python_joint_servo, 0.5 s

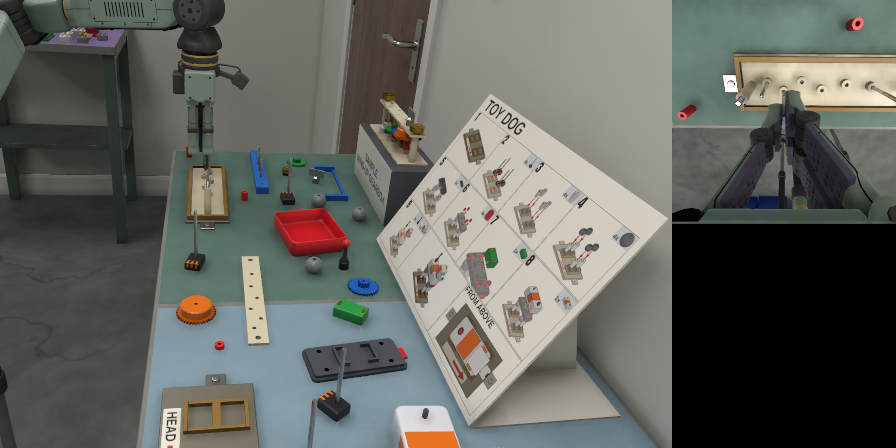R joints -111 106 74 116 69 97 -25, 490 314 79, 0 1 -100, 29 -96 0, 2. Torso joints 543. Base. Camera 814 -733 497, -5 89 -46, 99 10 10
arm.servo_j([-1.941, 1.844, 1.287, 2.029, 1.205, 1.691, -0.442])
arm.gripper.move(0.002)
torso.move(0.543)
base.move(0.000, 0.000, 0.000)

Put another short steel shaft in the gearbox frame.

arm.servo_j([-1.944, 1.817, 1.330, 2.055, 1.247, 1.660, -0.449])
arm.gripper.move(0.000)
